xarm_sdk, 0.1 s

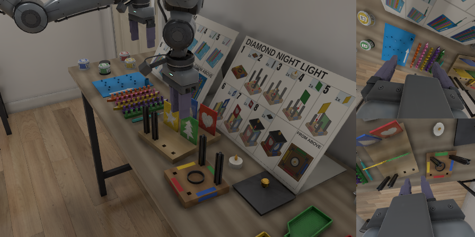R 424 -361 162, 1 -1 -100, -13 -99 1, 28. L 591 57 203, 0 0 -100, 0 -100 0, 94. Base. Camera -37 -915 592, 53 65 -54, 77 -63 0
right.set_servo_cartesian([424.0, -360.9, 161.6, 179.5, -0.4, -7.5])
right.set_gripper_position(257)
left.set_servo_cartesian([590.8, 57.3, 203.1, -180.0, 0.0, 0.0])
left.set_gripper_position(850)
base.move(0.0, 0.0, 0.0)

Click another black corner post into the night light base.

right.set_servo_cartesian([416.9, -304.8, 160.6, 179.5, -0.4, -3.5])
left.set_servo_cartesian([590.8, 57.5, 203.0, -180.0, 0.0, 0.0])
